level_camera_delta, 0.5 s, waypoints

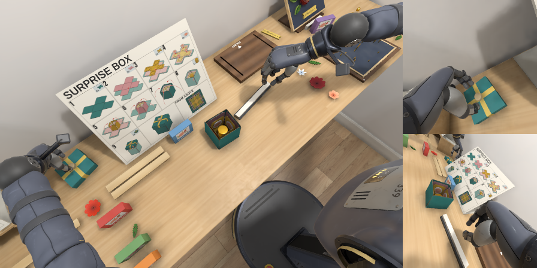R 186 511 408, -21 98 1, -98 -21 5, 4, tips 15 33 124, 16 61 125, 6 44 74, -10 40 66, -21 39 60. L -475 574 172, 0 100 0, 75 0 -66, 43, tips 15 -18 124, 24 -76 125, 6 -76 125, -10 -40 66, -22 -39 59. Base. Camera 653, -6 91 41, 100 6 0

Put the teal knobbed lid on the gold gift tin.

R500500500500500500499t500500500i499501500m500500499r499500499l500500500 L499539500500500500501t500500500i500500500r500500500l500500500 B500500500
